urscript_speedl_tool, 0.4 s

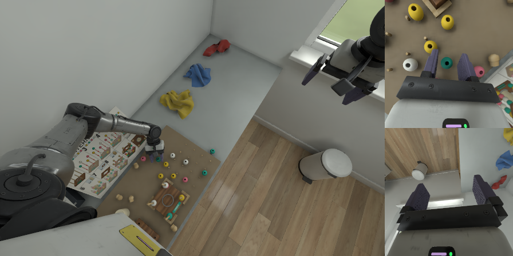R 345 341 254, 0 100 0, -83 0 56, 94. L -197 904 187, 6 74 -67, -100 0 -10, 43. Base. Camera 1789, 0 92 38, 100 0 0

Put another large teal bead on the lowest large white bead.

speedl(in_tool([0.000, 0.000, 0.000, 0.00, 0.00, 0.00]), a=5) # right
rq_move(0) # right
speedl(in_tool([-0.035, 0.000, 0.041, 0.00, -0.01, 0.00]), a=5) # left
rq_move(195) # left
set_base([0.000, 0.000, 0.000])
